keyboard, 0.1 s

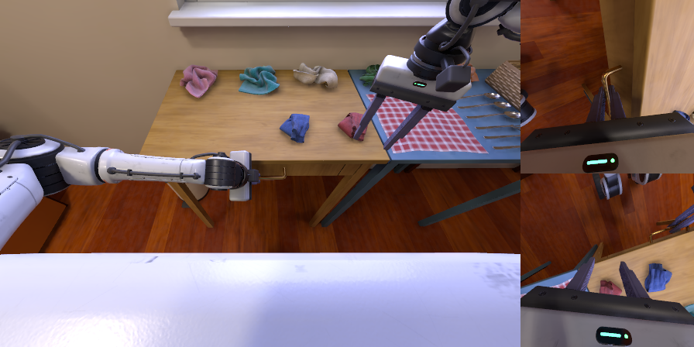R 275 326 304, 0 100 0, -89 0 46, 60. L -14 535 314, 27 85 45, -1 -47 88, 11. Base. Head 0 58. Camera 1272, 0 85 53, 100 0 0

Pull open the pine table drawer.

L> s4 x4
